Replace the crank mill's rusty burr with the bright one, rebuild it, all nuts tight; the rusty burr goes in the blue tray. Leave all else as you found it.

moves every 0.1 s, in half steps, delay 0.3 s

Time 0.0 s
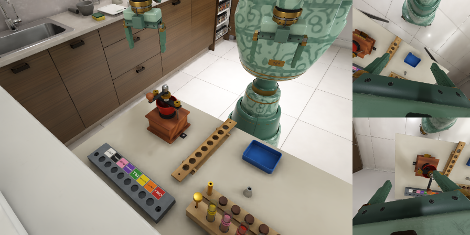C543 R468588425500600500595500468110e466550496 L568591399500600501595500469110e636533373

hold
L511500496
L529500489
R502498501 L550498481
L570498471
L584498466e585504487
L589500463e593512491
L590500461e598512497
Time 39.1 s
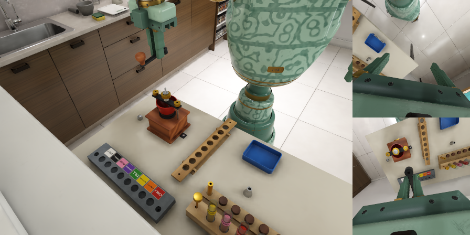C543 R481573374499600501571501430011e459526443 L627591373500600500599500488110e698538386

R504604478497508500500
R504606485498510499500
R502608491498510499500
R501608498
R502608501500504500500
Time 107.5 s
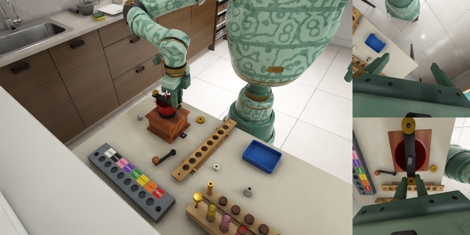C543 R493626394499600500539501592023e457567457 L627591372500600501599500488110e698538386

R500492500498390499500
R500492500497390500500
R500492500497390500500e502510504
R500492500497390500500
R500492500497388500500
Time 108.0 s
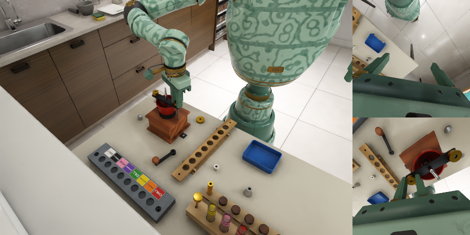C543 R493626393500600499432501573023e457569458 L627591372500600501599500488110e698538386

R500492500500390500500
R500494503500390500500
R500500503500388500500e506518502
R500500503500414500500
R500500503500460500500
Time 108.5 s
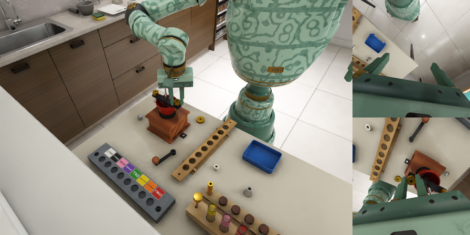C543 R493625393501600500402501478023e458572458 L627591373500600500599500488110e698539386

hold
R500500500
hold
hold
R500478503
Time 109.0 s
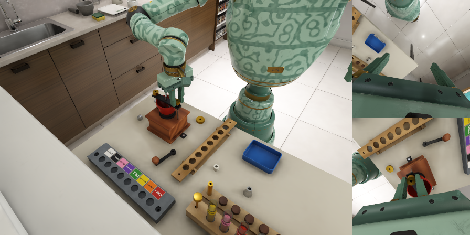C543 R493625394501600500419501442023e459574458 L627591373500600500599500488110e698539386

R500456503
R502446501
R499446504500506500500
R494456518500530500500
R489470537500556500500
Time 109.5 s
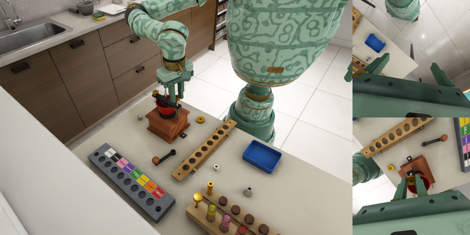C543 R493619394501600500418501442023e458571458 L627591373500600500599500488110e698539386

R483486555501576498500
R480496565503586500500
R479504570502592501500
R476510570500594500500
R475516569498594499500
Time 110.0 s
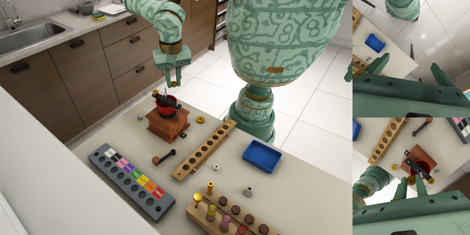C543 R489611405501600500400501494023e454543467 L627591373500600500599500488110e698539386

R477520566500592500500
R477528563500594500500
R478536559500594500500
R480542555500592500500
R483548552500592500500
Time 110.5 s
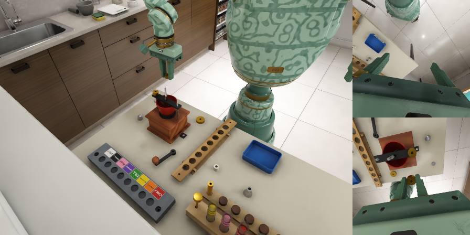C543 R483616422500600499426501568023e460518475 L627591373500600501599500488110e698539386

R483554545500594500500
R486560537501594498500e484538505
R490564530503594500500
R489568524502594501500
R492566517500588500500
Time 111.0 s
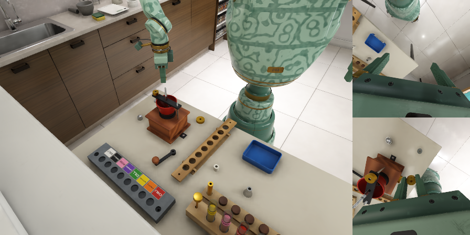C543 R477631437500600499514501599023e461518478 L627591373500600500599500488110e698539386

R497562510500580500500
R499558504502560501500
R499558502500536500500
R500562500500516500500
R500564500500506500500
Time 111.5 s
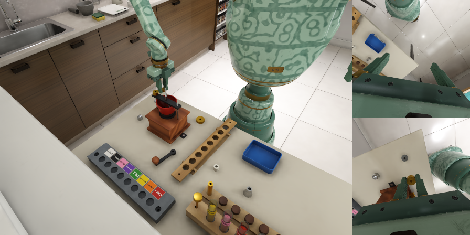C543 R476649441499600500578501563023e456533476 L627591373500600500599500488110e698539386

R497552500
R499536502
R502516501
hold
R500500500
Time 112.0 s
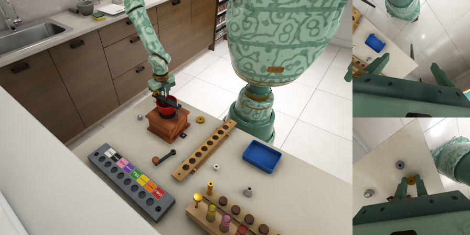C543 R476664441499600500582500557023e454547472 L627591373500600500599500488110e698539386

hold
R500500500500500500513
hold
hold
hold
R500496500
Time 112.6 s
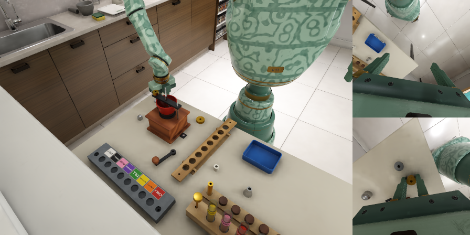C543 R476665441499600500582501557035e454547472 L627591373500600500599500488110e698539386

R500482500
R500464500500504500500
R502452501500520500500
R500448500500540500500
R500440497500562500500
R500432493500576500500e512450527
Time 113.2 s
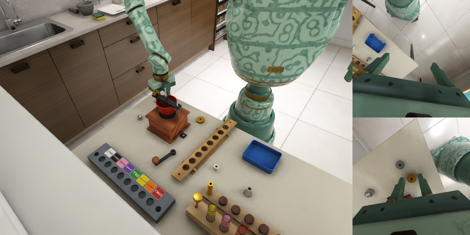C543 R476659441499600500584501554036e455541474 L627591373500600500599500488110e698539386

R501430488500582500500
R499428484501586498500
R499432479501586498500
R498434473502586501500
R497438465502586501500
